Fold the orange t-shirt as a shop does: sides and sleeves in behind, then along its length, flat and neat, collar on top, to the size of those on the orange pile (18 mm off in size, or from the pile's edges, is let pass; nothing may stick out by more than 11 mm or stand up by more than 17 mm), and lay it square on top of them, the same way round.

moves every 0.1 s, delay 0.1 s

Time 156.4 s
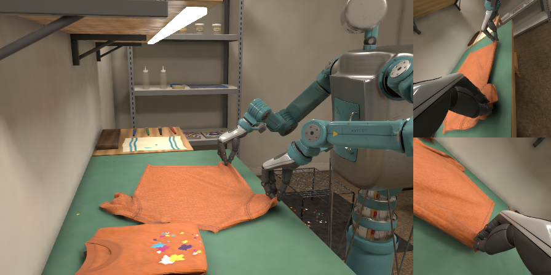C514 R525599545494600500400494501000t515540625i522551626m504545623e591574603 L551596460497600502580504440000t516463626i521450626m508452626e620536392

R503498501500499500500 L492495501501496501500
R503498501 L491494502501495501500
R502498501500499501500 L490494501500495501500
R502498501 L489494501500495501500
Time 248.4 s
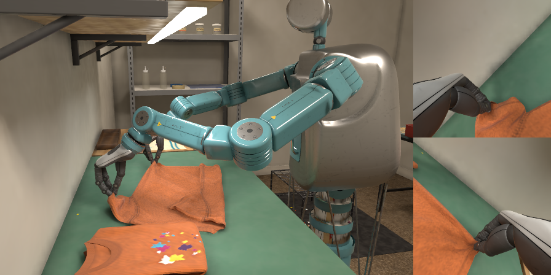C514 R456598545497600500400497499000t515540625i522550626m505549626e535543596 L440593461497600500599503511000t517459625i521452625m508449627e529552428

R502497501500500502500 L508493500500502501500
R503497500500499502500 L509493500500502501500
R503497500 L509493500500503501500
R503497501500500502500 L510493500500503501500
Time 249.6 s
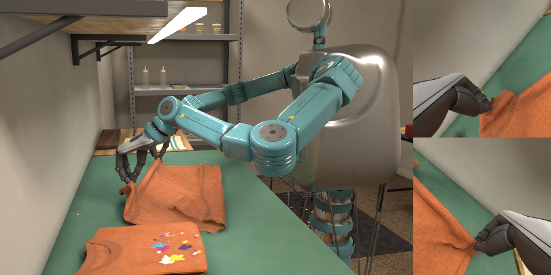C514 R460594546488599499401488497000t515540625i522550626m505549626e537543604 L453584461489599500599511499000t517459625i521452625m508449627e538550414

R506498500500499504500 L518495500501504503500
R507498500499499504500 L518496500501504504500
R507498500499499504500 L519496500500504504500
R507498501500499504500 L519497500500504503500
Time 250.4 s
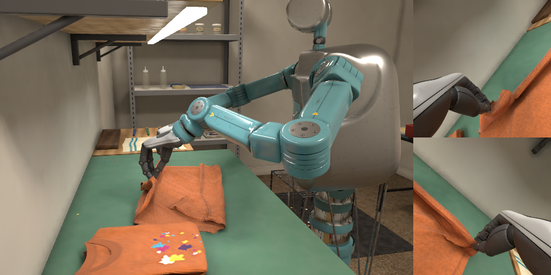C514 R465593546476597498403476494000t515540625i522550626m505549626e541546610 L469581461478597503597522487000t516459625i521452625m508449627e552546402

R507501501499499504500 L518504499501504504500
R507502501499499503500 L517505500501504504500e514487489
R507502500500499503500 L517505500500505503500
R507501500500499504500 L516506500500505503500
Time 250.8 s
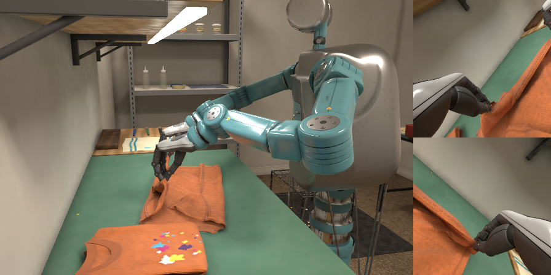C514 R469593546470595497405470492000t514540625i522550625m505549626e543549613 L476583461472596506594529481000t516459625i521452625m508449627e559542396

R506501501500499504500e504501506 L515506500501504503500
R506502501500499503500 L513506500501503503500
R505502500500499503500 L512506499501502502500i498518491
R505503500 L511506499501502502500
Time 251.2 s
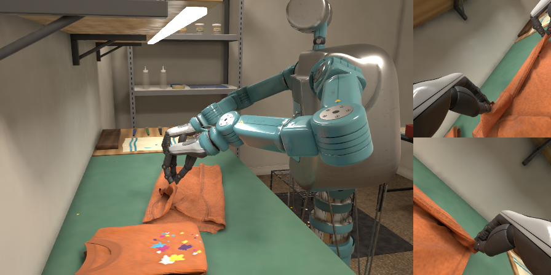C514 R471594546465594497407465491000t514540625i522550625m505549626e545550615 L483585461468594508591533476000t516459625i521452625m508449627e564537393

R505502501499500502500 L510506500501502502500
R505502500499500502500 L509507500500502502500
R505503500500499502500 L508507500500502502500
R504503500500499502500 L507507499501502502500
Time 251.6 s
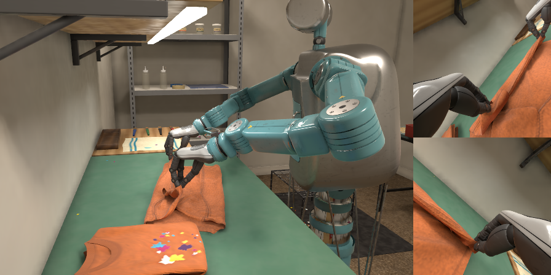C514 R473595546463593496408462491000t514540625i522550625m505549626e547552616 L487588461465593510589536473000t516459625i521452625m508449627e567534391

R503503500 L507506499501502501500
R503502500500500501500 L506506500500502501500
R503502500500500501500 L505505500
R501502500500500501500 L503503500
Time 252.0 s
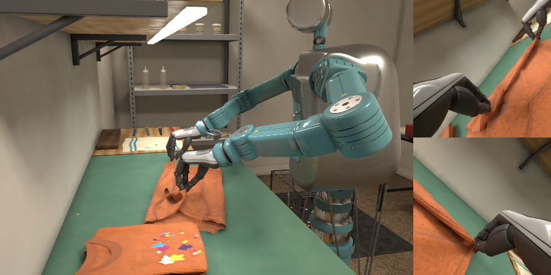C514 R475596546461592496409460490000t514540625i522550625m505549626e548553617 L490590461463592512588538471000t516459625i521452625m508449627e568533390

hold
R500500500
hold
L500500500
R501501501 L502501500
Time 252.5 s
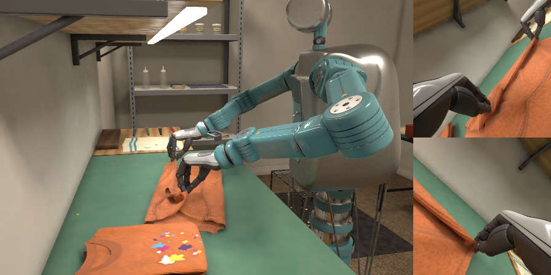C514 R475596546460591496409460490000t514540625i522550625m505549626e548553617 L490591461463592512587539471000t516459625i521452625m508449627e569533390

R502501501 L503502500500501501500
R504502500 L504502500
R505502500500500501500 L505503500
R505502500 L507504500
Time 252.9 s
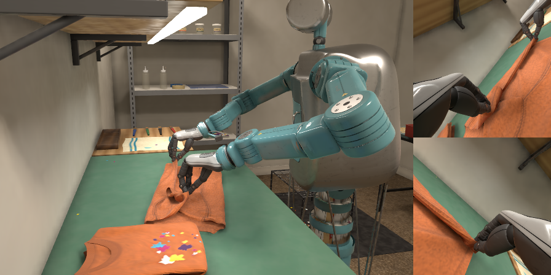C514 R476597546460591496409460490000t514540625i522550625m505549626e549554617 L492592461463592513587539470000t516459625i521452625m508449627e569532390

R505501500 L507504500
R506502500 L507504500500501500500
R506503500 L508504500
R506503500 L508504500500501499500
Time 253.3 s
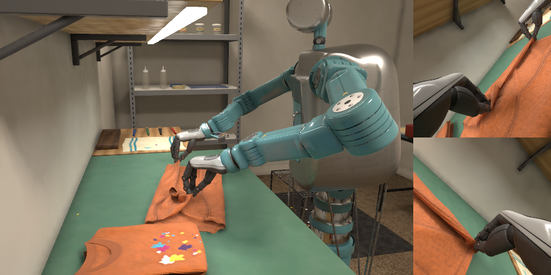C514 R478598546459591496409459490000t514540625i522550625m505549626e550555618 L495594461463592513587539469000t516459625i521452625m508449627e570531390

R506502500 L508504500
R506502500500500501500 L507504500500501500500
R506502500 L507504500
R505502500 L506504500
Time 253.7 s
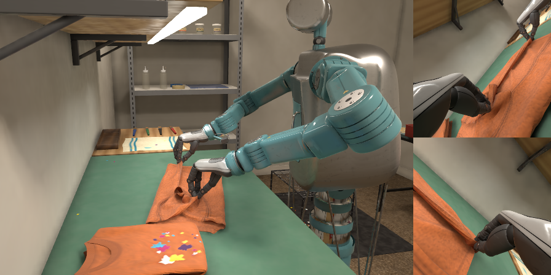C514 R481598546458591496410458490000t514540625i522550625m505549626e551556619 L498595461463592513586539468000t516459625i521452625m508449627e571530389

R505502500e500499502 L506503500500501500500
R504502500 L505503499
R503501501 L504502499
L502501500
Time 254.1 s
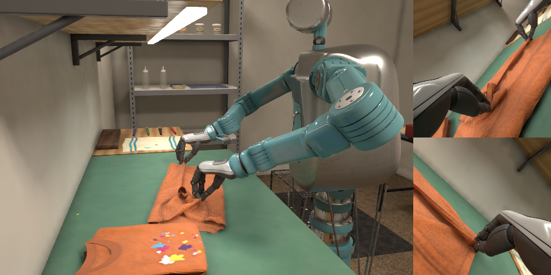C514 R483599546458591496410458490000t514540625i522550625m505549626e551556619 L500597461464592514586539467000t516459625i521452625m508449627e571529389

R501501500
hold
hold
R500500500500500499500 L501501500500500499500
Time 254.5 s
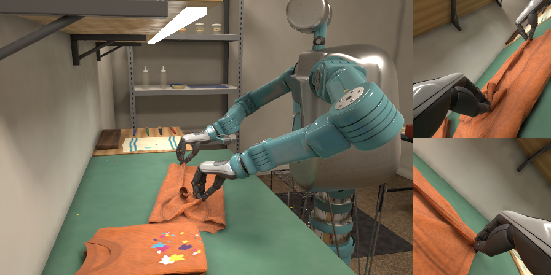C514 R483599546458591496410458490000t514540625i522550625m505549626e552557619 L501597461464592514586539467000t516459625i521452625m508449627e571529389

R500501500500500498500 L502502500499500498500
R499501500500500497500 L503503499499500498500
R499502500500500496500 L503503499499500497500
R500502500500500496500 L503503500499500497500
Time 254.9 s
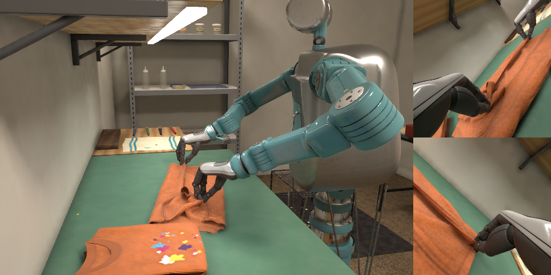C514 R483600546462592496408461490000t514540625i522550625m505549626e551556619 L502598460466593513587536467000t516459625i521452625m508449627e571529389

R500502501501500496500 L503503500499500497500
R499502501501500496500 L503503500499500497500m497514492
L502502499499500497500
R500501500500500499500
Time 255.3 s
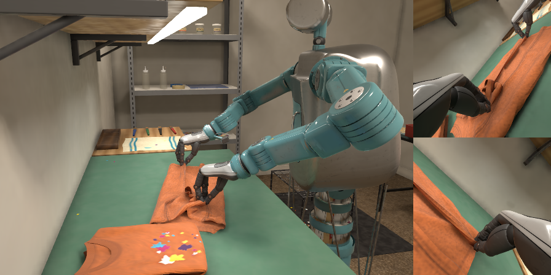C514 R483601546467594496406467490000t514540625i522550625m505549626e550555619 L503599460470595511589532467000t515459625i521452625m506449627e571529389

hold
hold
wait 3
R501501500500500497500t504527487i497482491m500492495 L501501500499500499500t504473487i499515493m502511494
R503501500501500495500t502511494i499497497m500503498 L502501500499500497500t503490494i500501498m501499497
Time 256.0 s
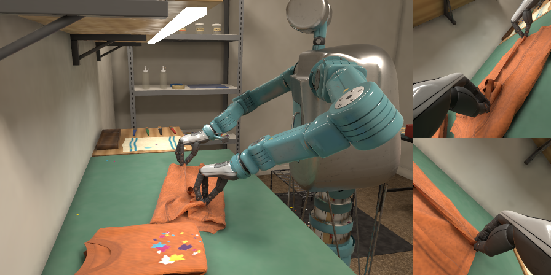C514 R483601546468595496406468490000t514540625i522550625m505549626e550555619 L503599460471595511589531466000t514458625i521452625m503450626e571529389

R503500500501500495500t501492499i499513501m500514500 L503501499499500496500t501510499i501484501m500487499
R503500500500500495500t501484500i500517500m500518500 L503500499499500496500t500516500i501482501m499483499
R502500501500500494500t501481501i499518500m500518500 L503500499499500496500t500521501i500480500m500485499
R502500501501500494500t500487501i500512499m500510500 L503500499499500496500t500513501i500489500m500490500
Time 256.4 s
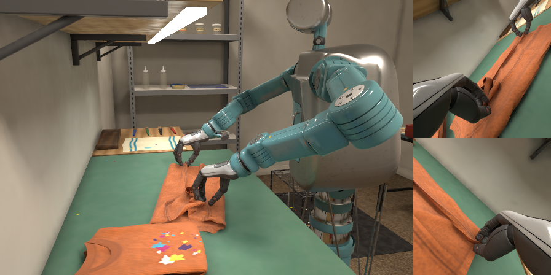C514 R485601546475597497404475490016t515531624i521562626m504563625e549554618 L505600460477597509591525466016t515468624i521437626m504437625e571528389

R503500500501500494500t500495500i500505499 L503500499498500497500t500505500i500496500m500496500
R503500500501500495500 L502500499498500497500
R503500500500500495500i500499500 L502500499499500496500
R502499500500499495500t499498501e496492499 L503500499499500496500
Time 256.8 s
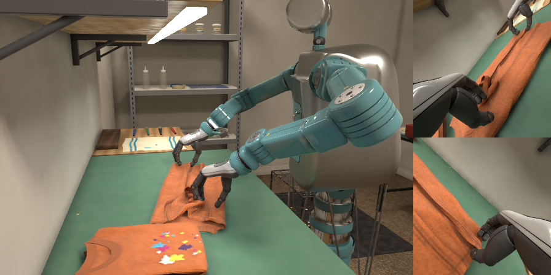C514 R486602547483599498402483490031t516524624i521570625m504570625e548552618 L506600459481598507592520465031t515476624i521430626m504431625e570527389

R502499500501499494500t500503500i499500500 L503500499499500496500
R503499500501500495500t500509499i500497500m500498500 L503500499499500497500
Rt501514497i500494499m500496499 L501500499499500498500
R501499500500500499500t501511498
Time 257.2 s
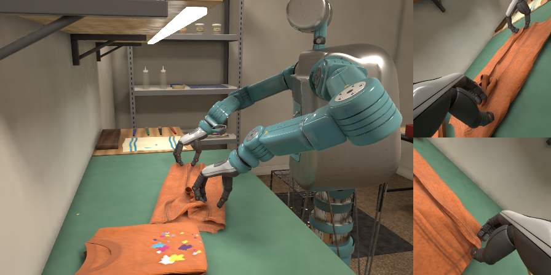C514 R488601547491600499401491489025t515528624i521568625m504569625e546549618 L508600459487599505593515465031t515476624i521431626m504431625e570527389

R500497500t500504499i500497499 L500497500
R500494500t500499500i500500501m500499500 L500493500
R500490501t499496501i500502501 L500490500
R500488501t499496501m500500501 L500489500
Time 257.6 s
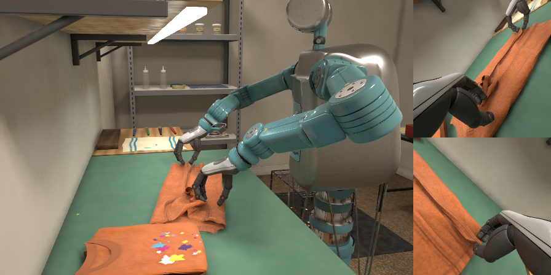C514 R488599547491600499401491489015t516535622i521565625m504566624e546549618 L507598459487599505593514465031t515476624i521431626m504431625e570526389

R500488500t499490502i500504501m500503501 L500488500
R500488500 L500488500
R499489500i500503500m500503500 L500489500
R500492500 L500492500
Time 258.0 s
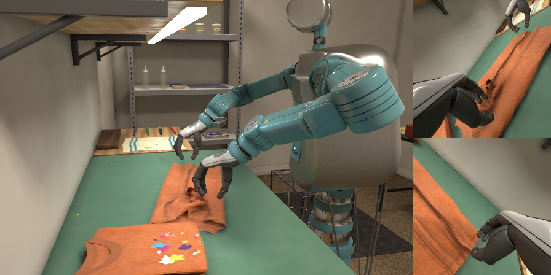C514 R488594547491600499401491489027t515526624i521568626m504568625e545547618 L508593459487599505593514465031t515476624i521431626m504431625e570522389

R500496500m500501500 L500495500
hold
hold
hold
L496499503500499500500t500501500i500499500m500499500
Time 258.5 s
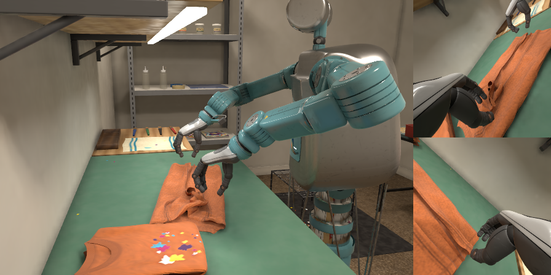C514 R488593547491600499401491489030t515524624i521569625m504569625e545546619 L508591459487599505593514465031t515476624i521431626m504431625e571520388

L491497506500499499500
L488496508499498498500
L487496509499497498500
L487497510499497498500
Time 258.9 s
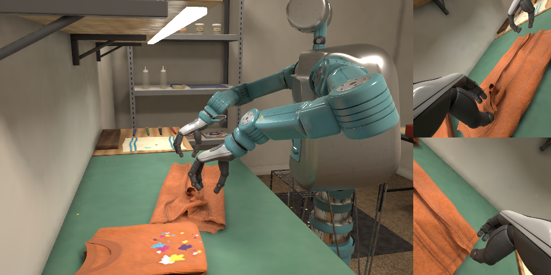C514 R488593547491600499401491489030t515524624i521569625m504569625e545546618 L504590461488599504593513467032t515477624i521430626m504430625e569526389

L486497511499497498500
L486498511499497498500
L487499510499497498500
L489501509499497497500
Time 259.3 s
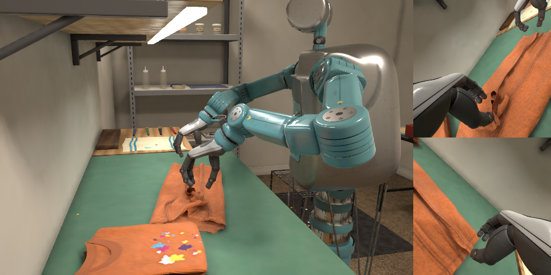C514 R488593547491600499401491489030t515524624i521569625m504569625e545546618 L499589465491600503595509471032t515477624i521430626m504430625e564540394

L490502510500497497500
L490504510500497498500
L491506508499497498500
L494508506499497498500
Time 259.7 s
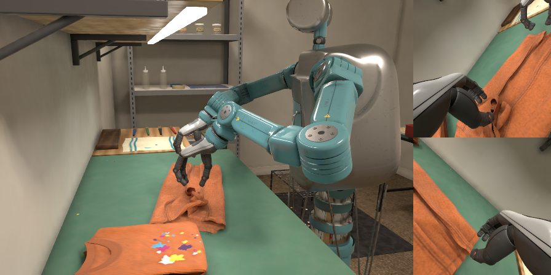C514 R488593547491600499401491489030t515524624i521569625m504569625e545546618 L494590469495600502597505475032t515477624i521430626m504430625e558549399

L496508503499498498500
L498508501
L500508500
L501508500
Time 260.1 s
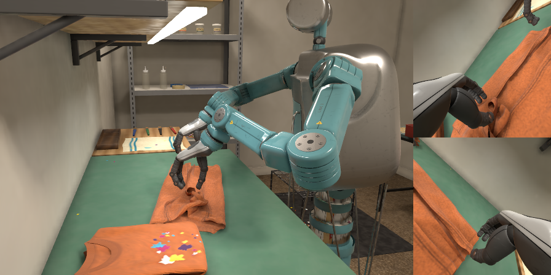C514 R488593547491600499401491489030t515524624i521569625m504569625e545546618 L492593471498600500597502478032t515477624i521430626m504430625e555553403

L500507500
L500507500
L500507500
L500507500
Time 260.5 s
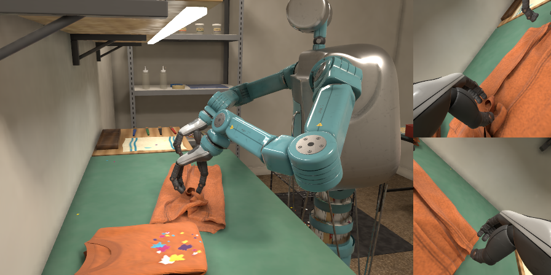C514 R488593547491600499401491489030t515524624i521569625m504569625e545546618 L493596471498600500597502478032t515477624i521430626m504430625e556554403

L500505500
L500503500
hold
hold
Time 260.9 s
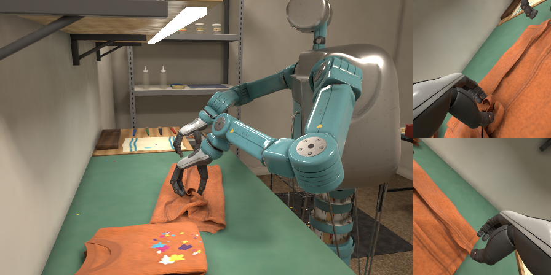C514 R488593547491600499401491489030t515524624i521569625m504569625e545546618 L493598471498600500597502478032t515477624i521430626m504430625e557555403

hold
Lt500495500i500506500m500505500
hold
Li500507499
Lt500496500i500507499m500505500
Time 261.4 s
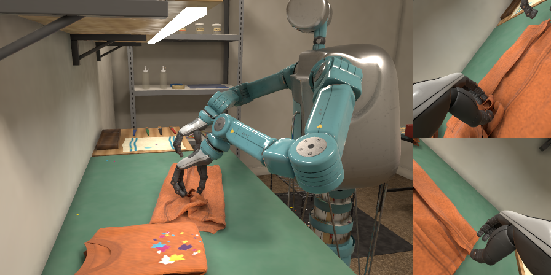C514 R488593547491600499401491489030t515524624i521569625m504569625e545546618 L493599471498600500597502478024t515473624i521435626m504434625e557555403

Lt500496500i500506500m500505500
Lm500505500
Lt500496500i500504500m500505500
Lt500496500i500506500m500505500
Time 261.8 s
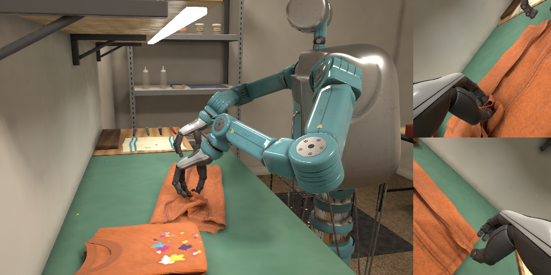C514 R488593547491600499401491489030t515524624i521569625m504569625e545546618 L493599471498600500597502478014t515469624i521441626m504439625e557555403

Lt500496500i500506500m500505500
Lt500496500i500506500m500505500
Lt500496500i500506499m500505500
Lt500496500i500506499m500505500
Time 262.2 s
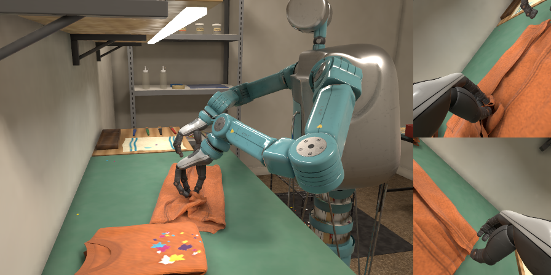C514 R488593547491600499401491489030t515524624i521569625m504569625e545546618 L493599471498600500597502478004t515465624i521447626m504445625e557555403

Lt500495500i500505499m500505500
Lt500494500i500505499m500505500
Lt500493500m500505500
Lt500492498i499506498m500503499
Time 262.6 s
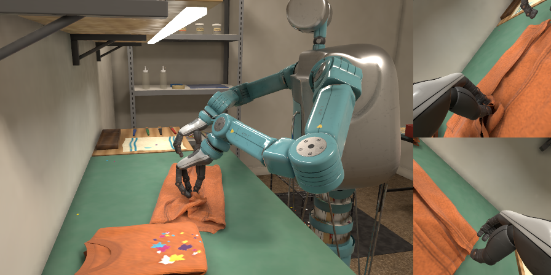C514 R488593547491600499401491489030t515524624i521569625m504569625e545546618 L493599471498600500597502478000t515464626i522450626m504450626e557555403

Lt502480492i498514494m500506496
Lt503470486i497521490m501510494
L500499500t504466484i496523489m501511494
hold
hold
